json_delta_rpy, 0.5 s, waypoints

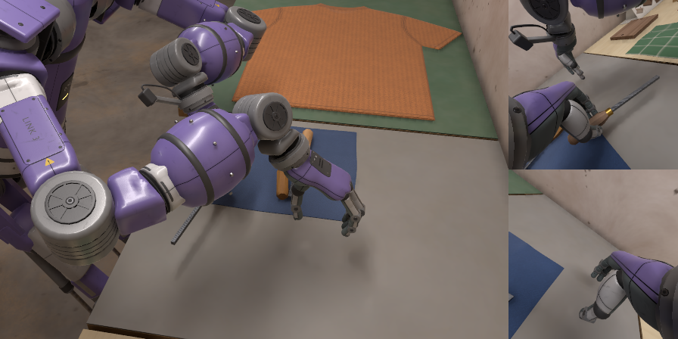R 573 -183 903, 0 0 -100, 100 0 0, 65, tips 15 7 124, 21 87 126, 4 87 125, -12 87 122. L 377 -115 898, -4 -12 -99, -93 36 0, 18, tips 16 -29 124, 21 -63 125, 4 -61 125, -13 -59 121. Base. Camera 567 -829 1508, -13 77 -62, 98 17 1

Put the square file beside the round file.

{"right": {"position": {"x": -0.1, "y": -0.3, "z": -0.5}, "thumb": {"thumb_x": 0.1, "thumb_y": 0.0, "thumb_z": 0.0}, "index": {"index_x": -0.1, "index_y": 0.6, "index_z": -0.1}, "middle": {"middle_x": 0.1, "middle_y": -0.7, "middle_z": 0.6}, "ring": {"ring_x": 0.1, "ring_y": -0.2, "ring_z": 0.0}}, "left": {"position": {"x": 41.6, "y": 116.2, "z": 0.0}, "rotation": {"roll": 0.4, "pitch": -0.1, "yaw": 6.8}, "grip": 0.02, "thumb": {"thumb_x": 0.1, "thumb_y": -21.2, "thumb_z": -7.0}, "index": {"index_x": -0.1, "index_y": 13.1, "index_z": -4.0}, "middle": {"middle_x": 0.0, "middle_y": 6.1, "middle_z": -1.8}, "ring": {"ring_x": 0.1, "ring_y": 2.0, "ring_z": -1.0}}, "base": {"forward": -0.2, "left": -0.2, "turn_left": 0.0}}
